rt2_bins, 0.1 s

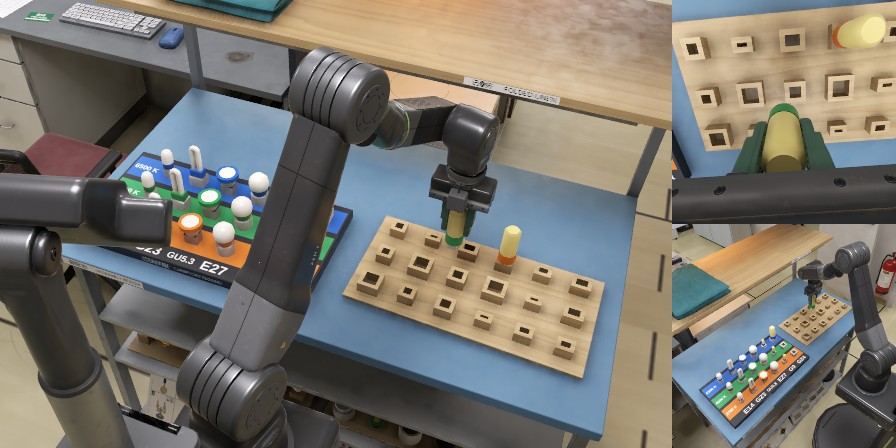R 574 -205 1023, 0 0 -100, -4 -100 0, 32. Base. Camera -411 -335 1997, 66 25 -71, 36 -93 1

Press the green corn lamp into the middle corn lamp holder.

0 127 147 136 128 128 128 255 128 128 128
